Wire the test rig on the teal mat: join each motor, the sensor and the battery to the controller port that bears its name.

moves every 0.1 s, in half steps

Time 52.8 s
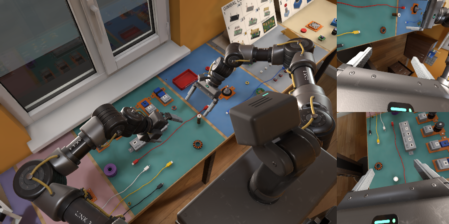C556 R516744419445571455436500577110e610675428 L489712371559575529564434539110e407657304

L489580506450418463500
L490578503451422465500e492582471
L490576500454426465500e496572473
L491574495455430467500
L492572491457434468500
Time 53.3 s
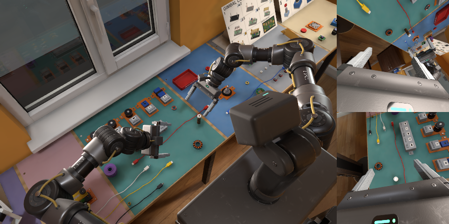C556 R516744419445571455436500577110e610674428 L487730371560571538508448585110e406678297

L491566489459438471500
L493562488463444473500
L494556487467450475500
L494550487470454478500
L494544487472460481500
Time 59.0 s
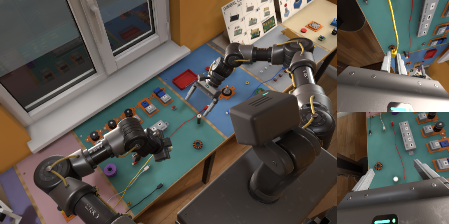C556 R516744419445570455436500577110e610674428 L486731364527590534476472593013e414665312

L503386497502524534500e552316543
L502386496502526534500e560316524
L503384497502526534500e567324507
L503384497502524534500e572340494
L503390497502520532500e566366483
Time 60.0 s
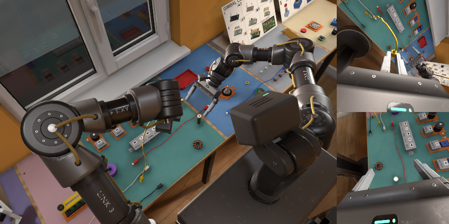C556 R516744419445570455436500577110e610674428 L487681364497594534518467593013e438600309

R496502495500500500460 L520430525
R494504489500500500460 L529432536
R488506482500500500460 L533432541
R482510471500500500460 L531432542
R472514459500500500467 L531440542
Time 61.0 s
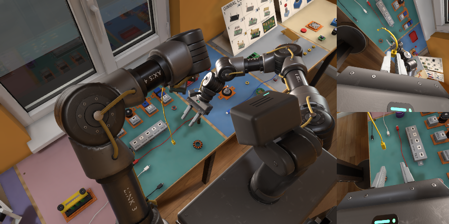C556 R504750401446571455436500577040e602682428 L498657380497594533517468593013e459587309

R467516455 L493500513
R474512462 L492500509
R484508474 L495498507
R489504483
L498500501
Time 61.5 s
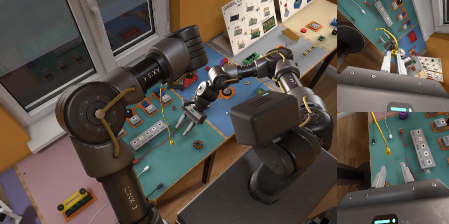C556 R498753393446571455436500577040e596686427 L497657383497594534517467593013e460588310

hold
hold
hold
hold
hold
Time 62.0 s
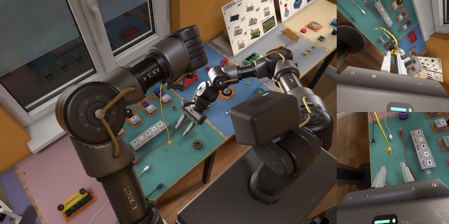C556 R498753393446571455436500577040e596686427 L497657383497594534517467593013e459588310

hold
hold
hold
hold
hold
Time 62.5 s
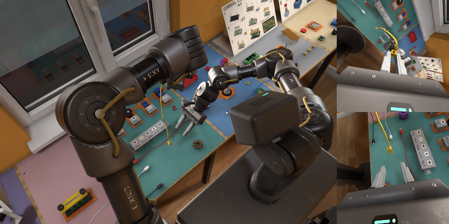C556 R498753393446571455436500577040e596686427 L497657383497594534517467593013e459588310

hold
hold
hold
hold
hold
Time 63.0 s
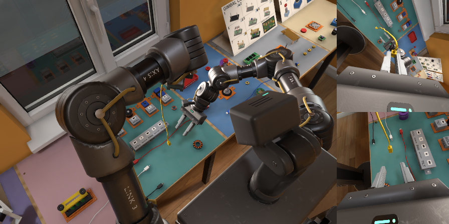C556 R498753393446571455436500577040e596686427 L497657383497594534517467593013e459588310

hold
hold
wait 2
R499500498
R493502495500500497500
R488506489
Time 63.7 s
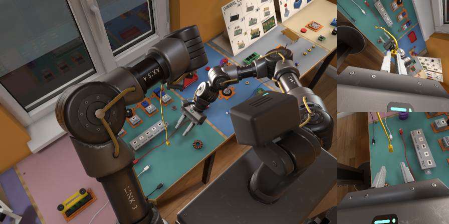C556 R498753393446571455436500577040e595686427 L497657383497594534517467593013e459588310

R475512479501500494500
R466516471501498492486
R457516465501498492500e435506499
R456514464499500493500e436506497
R461510467499500496500
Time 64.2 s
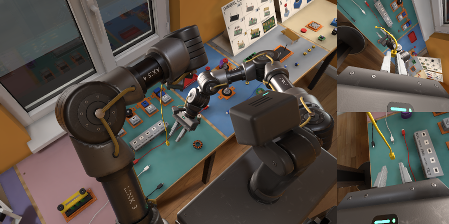C556 R490757386451574454436504576026e583688427 L497657383497594534517467593013e459588310

R469506474
R482502484
R490502490
R496500495
hold
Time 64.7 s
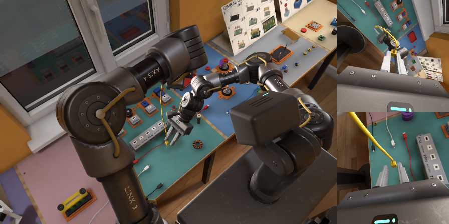C556 R485758382451574454436505576026e577689426 L497657383497594534517467593013e460588310

hold
R500500500500500500474
hold
hold
hold
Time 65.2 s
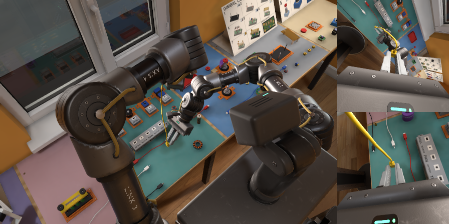C556 R485758382451574454436505576013e578689426 L497657383497594534517467593013e459588310

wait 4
R498496504502504499500 L493508501501502504500
R495492509502510499500 L480520501502504509500
R492486519501520502500 L461538503503508513500
R487482526501528502500 L446552503503512520500
R485476533501534502500 L431568504504516525500
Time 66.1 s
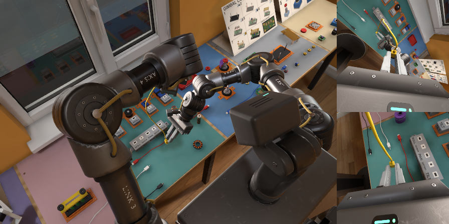C556 R483755385446575461445504584013e580689426 L490663383491593536525468591013e457590311

R484472538501538502500 L421576507505518529500
R484472541501542502500 L415580506505518532500
R484472541501542502500 L415580506506518533500e481526518
R484472541503542500500 L415582506506518533500e481530521
R484470541503542500500 L417582508507518531500e478536523
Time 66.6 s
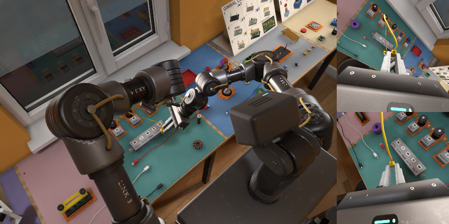C556 R479748395435574483477503597013e583688427 L470683385473586542547473584013e451597315

R484470538503542500500 L419582511505516529500
R486472540501542502500 L422582514506514526500
R487472541501542502500 L428586522504514525500
R487474541503542500500 L434588530505512522500
R487478541503542500500 L438588534503510520500
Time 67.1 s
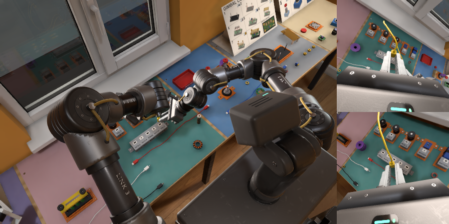C556 R476742404433574505509502600013e579685428 L453702389462578549561482577013e444611323

R486482540503542500500 L439590539505510519500
R487488538503542500500 L442588539504510517500e464594526
R488492536503540500500 L442588539505510516500e450614517
R488496536503540500500 L440590540505510516500e444624507
R488496536503542500500 L439590539504510517500e452620500
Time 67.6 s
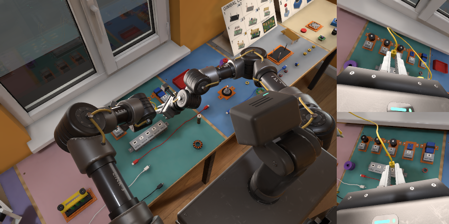C556 R473738414439573532546500589013e568682427 L436726399454569555570490570013e435636329

R488498536503542500500 L442590539504510517500e459618494
R489500534503542500500 L443588538505510516500e466610489
R489510532503538500500 L448590537504510515500e472614481
R488522530503532500500 L452590533504508512500e483602485
R489542524500522500500 L462592526502506509500e494602487
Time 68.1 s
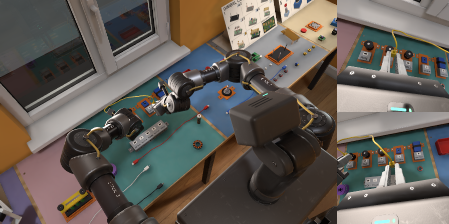C556 R470739422451572550571499570013e554682422 L424747408450563560576499565013e428664327

R491552520500514500500 L473586521502504506500e507590492
R496550511 L488576514503502503500e509576492
R498536507 L495560509e511560494
R500518503 L498540504e505538493
L498522501
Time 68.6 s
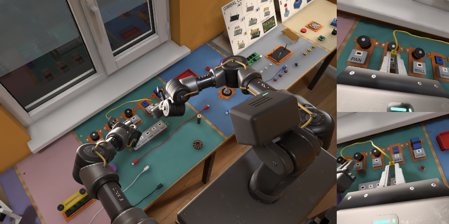C556 R468750426456572554577499564013e553687420 L419766411449560562577501563013e430681325

L500510500
hold
hold
hold
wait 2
L500502500
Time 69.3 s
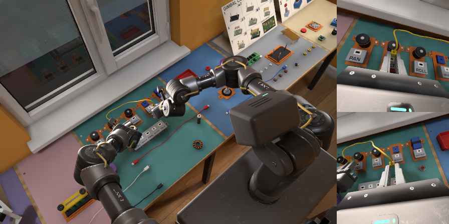C556 R468750426456572554577499564013e553687420 L419768412449560562577500563013e430682325

L502506499
L503510497
L505510496
L503512497
L502512499
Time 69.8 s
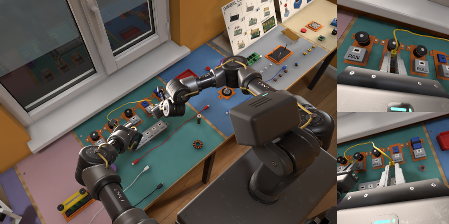C556 R468750426456572554577499564013e553687420 L419770411449560562577500563013e431684325

L500512500
L500512500
L500514500e502522493
L500518500e500524490
L500522500e502522493
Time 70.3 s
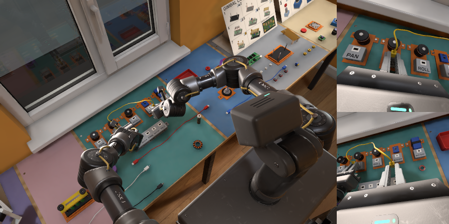C556 R468750426456572554577499564013e553687420 L420771411448559562577500564013e431687324

L500526500
L500526500
L498502501500500500500
L500502500497500497500
hold
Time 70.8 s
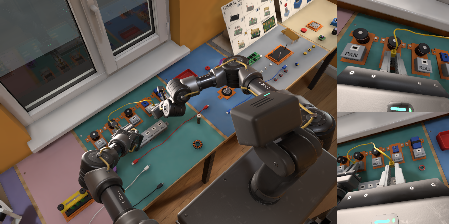C556 R468750426456572554577499564013e553687420 L419773411448559562577500564013e431688324

L500502500499500498500
hold
hold
L500500500499500498500
L500498500
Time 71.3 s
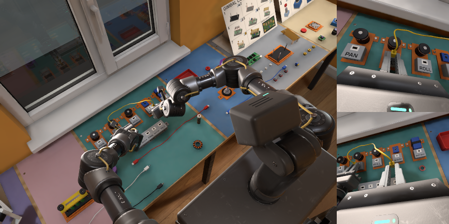C556 R468750426456572554577499564013e553687420 L419773411449559562577500564013e431688324

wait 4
L500496500
hold
hold
L500496500500500500510
L500496500500500500509
hold
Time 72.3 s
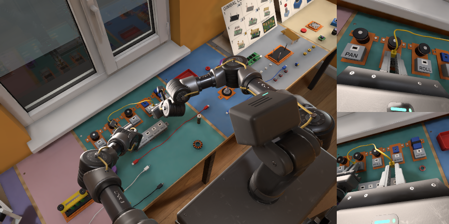C556 R468750426456572554577499564013e553687420 L419773411449560561577500563013e431687324

hold
L503496495
L510490490
L515472480500502500500
L522456467500504500500
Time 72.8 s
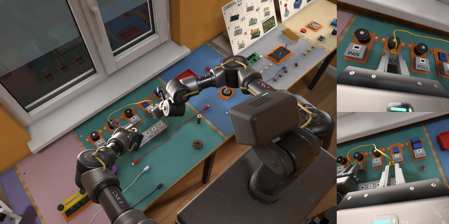C556 R468750426456572554577499564013e553687420 L421770409450560562578500563022e428685323

L518436452498510501500
L515424442498518501500
L504414438497524500518
L497410433497530500500
L495414433497534500500e423418410
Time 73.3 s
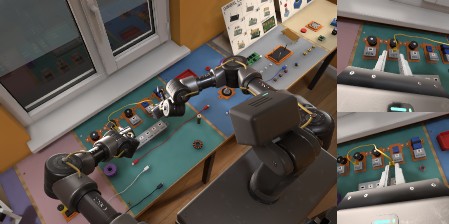C556 R468750426456572554577499564013e553687420 L424751396459561568586501550039e413668311

L496428431494536499500e429440398
R505500493 L501450430494538499500e433472387
R509502485 L506470431497540500500e443494384
R514508473 L510490433497542500500e454514385
R521518462 L513500433497544500500e465516392
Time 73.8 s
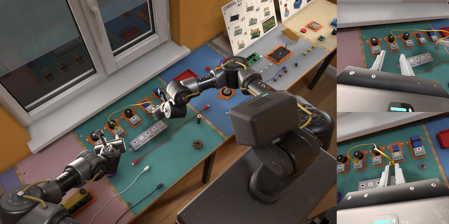C556 R469751424456572554577499564013e553688420 L424740380480563575597503524040e398661284

R524534460 L515506432497544500500e472510402
R522550464500502500500 L515508429497542500500e481508410
R516558475 L515510429494542499500e485516407
R508556488 L515508432494542499500
R503546497 L513510433496542498500
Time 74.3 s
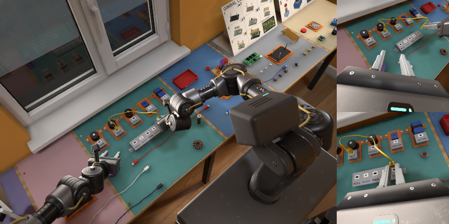C556 R474762416456572554577499563013e554695418 L428742361510566574599503484040e393664262

R500530500 L512508439497538500500
R500514500 L510506451497530500500
R502506499 L507504464497520500500
L502502480499510498500
hold
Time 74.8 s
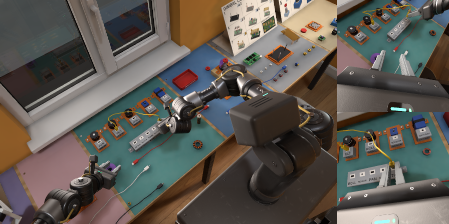C556 R474766416456572554577499563013e555696417 L430743350526568569593502463040e393663252

L502502499500502500500
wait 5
L500500500
hold
hold
R500502500
R500506500
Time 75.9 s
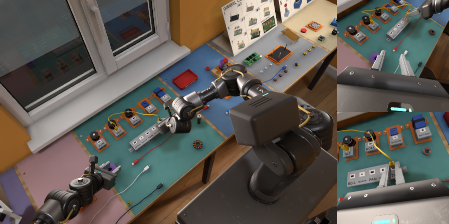C556 R474767416456572554577499563013e555696417 L430743350527568569592502462040e393663252

R500510500
R500512500
R502512499 L500500500
R502512499
R500512500
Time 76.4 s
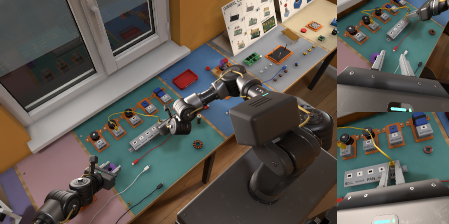C556 R474770416456572554577499563013e555697417 L430743350527568569592502462040e393663252

R500512500
R500512500
R500516500
R500520500
R500524500
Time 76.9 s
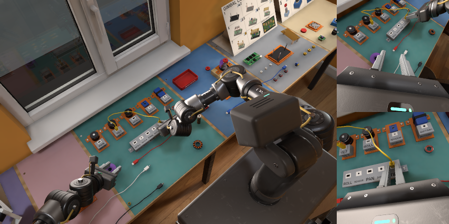C556 R474771416456571555577499563013e554697417 L430743350527568569592503462040e393663252

R500526500
R501524502
R501528502
R501532502
R498502504499500498500
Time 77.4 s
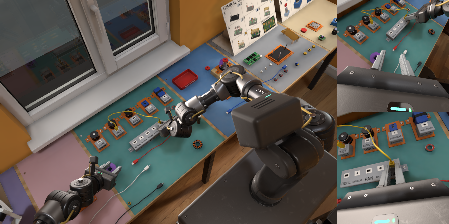C556 R474773416455569556578500563013e554697417 L431743350527567569592503462040e393663252

R500500503497500497500
hold
hold
hold
R500500500500500500500
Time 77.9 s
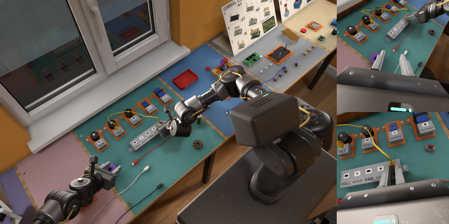C556 R474772416456571555577499563013e554697417 L430743350527568569592503462040e393663252

R500500500499498498500
R502498499
R502496499
R502494499
hold
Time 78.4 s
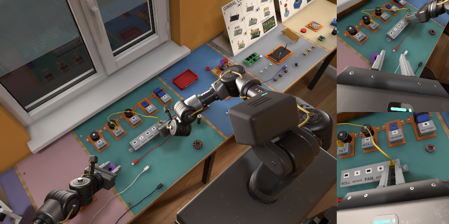C556 R474772416456572554577499564013e555697417 L430744351527568569592502462040e393663252

hold
R502498499
R502498499500500500500
hold
hold
R500500500
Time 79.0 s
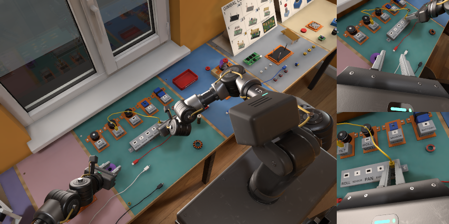C556 R474772416456572554577499564013e555697417 L430743350527568569592502462040e393663252

hold
hold
hold
R500500500500500500510
hold
hold
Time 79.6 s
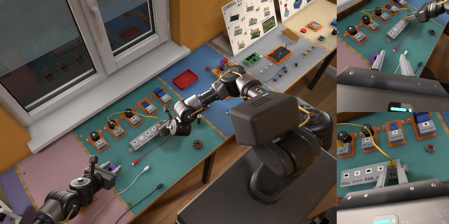C556 R474772416456572554577499564023e555697417 L430743350527568569592502462040e393663252

hold
R502498499
R503492495
R510480490
R518466481498502501500
R524454473496506501500
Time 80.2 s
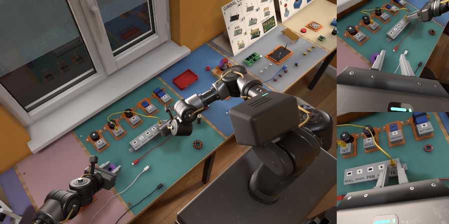C556 R475770414456572554577499564023e556698417 L430743350527568569592502462040e393663252

R529450472490508500500
R527452473484510503500e483496495
R528456477480514503500e456424515
R532458482477520503500e450386527
R536462484471526503507e467390526
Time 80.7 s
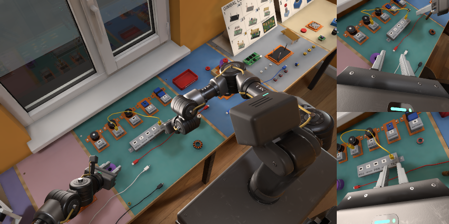C556 R483757408458578547583511555023e551690419 L430743350527568569592502462040e393663252

R533466481468528502500e485408523
R524470478466526502500e495422517
R507480477466526502500e492432509
R489490473464526503500e489438506
R475496472465526505500e484446500
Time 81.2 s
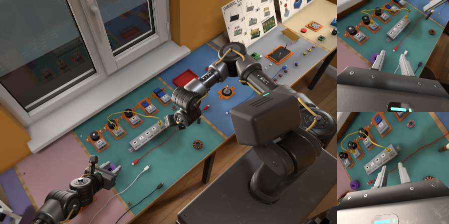C556 R486751402465588533592525530030e549671422 L430743350527568569592502462040e393663252

R468500469465524505500e490474498
R466502471467524503500e493498498
R466504471465524505500e497512497
R465502472467524506500
R463502470467526506500
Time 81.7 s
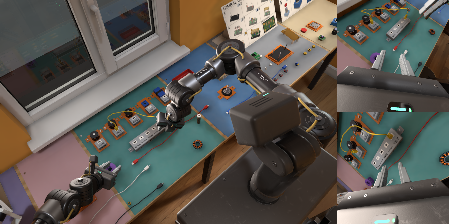C556 R479752395467593516594533504030e547669422 L430743350527568569592502462040e393663252

R462502469467526506500
R463502470467524506500e501532494
R463500470468524505500e501534494
R463500473468524505500
R463502470467524506500
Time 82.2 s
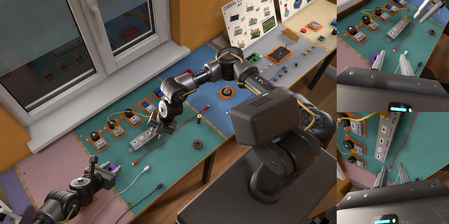C556 R469752387463593495590534471030e546676420 L430743350527568569592502462040e393663252

R462502472467526506500
R461500470467526506500
R462498472468524505500
R462500472467524506500
R462498472467524506500
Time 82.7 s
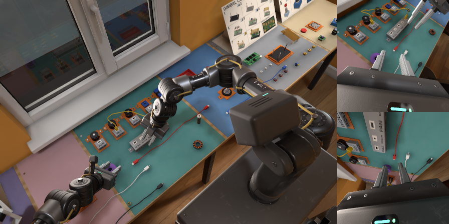C556 R460752381457588479580527447030e546684418 L430743350527568569592502462040e393663252

R462500472467526506500
R463498473468526505500
R462498472467526506500
R462500474468524505500
R466514476471522505500
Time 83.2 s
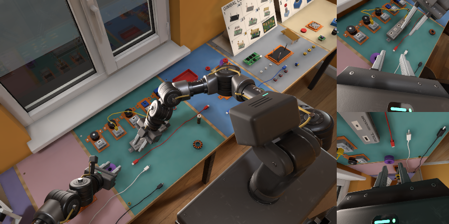C556 R449752373446577465564509423030e546694414 L430743350527568569592502462040e393663252

R472528481475518504500
R482546487483512504500
R488550492491508502500
R496548495
R500532500
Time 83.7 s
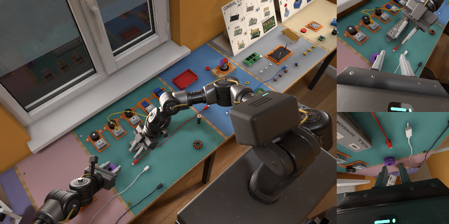C556 R445762370441571461555500417030e546704409 L430743350527568569592502462040e393663252

R501518502
hold
hold
hold
R500508500
R499516498498500501500
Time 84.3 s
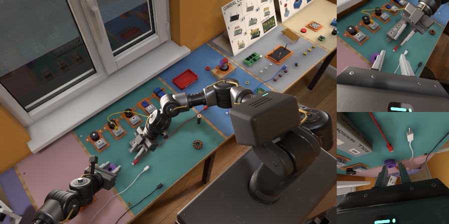C556 R445765370441571461555500417030e546705408 L430743350527568569592502462040e393663252

R497532497e497508493
R497542497500498500500e493512488
R497552497e491518482
R499554496
R500544497
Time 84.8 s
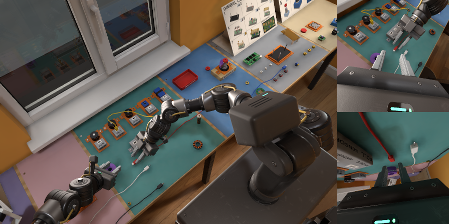C556 R444774370441571460556500417030e544709405 L430743350527568569592502462040e393663252

R500532500
R500520500
R500512500
hold
hold
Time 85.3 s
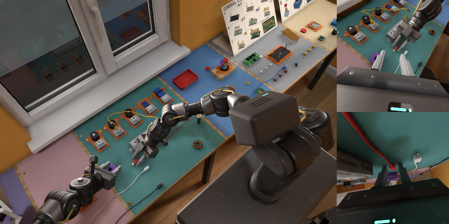C556 R444780369441571460556500417030e544711403 L430743350527568569592502462040e393663252

R501500502500500500470
hold
hold
R500500500
hold
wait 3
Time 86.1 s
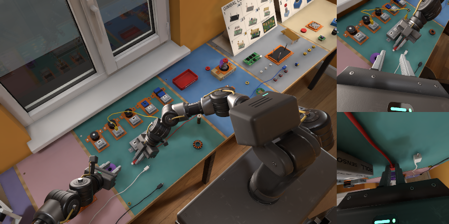C556 R444780369441571460556500417013e544711403 L430743350527568569592502462040e393663252

R504488502503498500500
R511472504507494499500
R522446511516488497500
R528426516522482495500
R533408519527478496500
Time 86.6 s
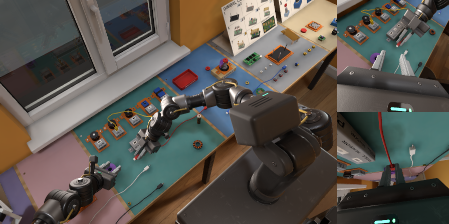C556 R449769372446576464563509423013e545705408 L430743350527568569592502462040e393663252

R539400520530476496500
R540396521532476495500e497402544
R540394521532476492500
R539392523532474492500
R539394520531474493500
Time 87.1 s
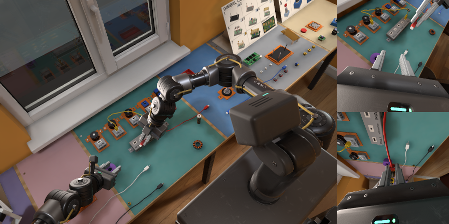C556 R458743377455586476578525442013e545682418 L430743350527568569592502462040e393663252

R539392523532474495500
R540392524533476494500
R540392524533476494500e495374507 Le500502500
R539390523533476494500e502348499
R539392523532476495500e508342488
